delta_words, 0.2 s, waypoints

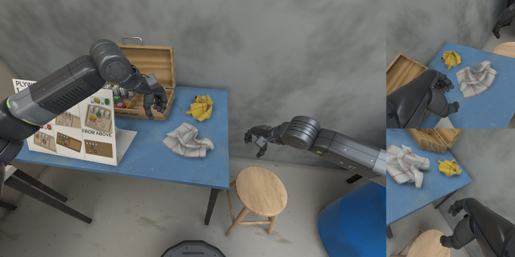R 243 501 370, 0 100 0, -28 0 96, 59, tips 15 10 124, 24 84 126, 6 84 125, -10 40 66, -21 40 59. L -128 350 408, -5 99 -9, -51 -11 -85, 34, tips 15 -22 125, 21 -71 126, 4 -71 125, -12 -71 122, -28 -73 109. Base. Head 0 42. Camera 560, 0 73 69, 100 0 0

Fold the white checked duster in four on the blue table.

R left 1 down 1 tipaway 0t500500500i500499500m500500500r500500500l500500500 L right 6 down 81 away 25 tipaway 4 cw 14 tipright 3 close 3t500498500i500500500m500501500r500501500l500501500 B499499500 E500500
